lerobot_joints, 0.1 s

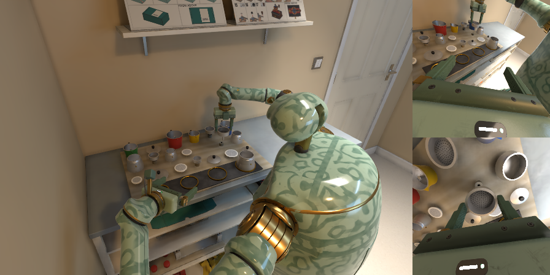R joints 111 53 -100 79 -118 109 -142, 565 -375 992, 1 0 -100, -75 -67 -1, 70. L joints 37 78 -22 128 -57 55 -69, 401 181 1089, 16 -94 -32, -98 -17 2, 110. Torso joints 280. Base. Camera -4 592 1637, 49 -69 -53, -81 -58 0
{"right_j1.pos": 111.3, "right_j2.pos": 52.8, "right_j3.pos": -100.3, "right_j4.pos": 78.7, "right_j5.pos": -118.1, "right_j6.pos": 108.9, "right_j7.pos": -141.5, "right_grip.pos": 63, "left_j1.pos": 36.5, "left_j2.pos": 78.3, "left_j3.pos": -21.7, "left_j4.pos": 128.1, "left_j5.pos": -57.3, "left_j6.pos": 55.4, "left_j7.pos": -68.5, "left_grip.pos": 100, "t1.pos": 280.0, "forward.pos": 0.0, "left.pos": 0.0, "turn_left.pos": 0.0}

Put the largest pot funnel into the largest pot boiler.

{"right_j1.pos": 116.0, "right_j2.pos": 57.3, "right_j3.pos": -100.1, "right_j4.pos": 90.4, "right_j5.pos": -118.8, "right_j6.pos": 114.0, "right_j7.pos": -136.8, "right_grip.pos": 54, "left_j1.pos": 36.5, "left_j2.pos": 78.3, "left_j3.pos": -21.7, "left_j4.pos": 128.1, "left_j5.pos": -57.3, "left_j6.pos": 55.3, "left_j7.pos": -68.5, "left_grip.pos": 100, "t1.pos": 280.0, "forward.pos": 0.0, "left.pos": 0.0, "turn_left.pos": 0.0}
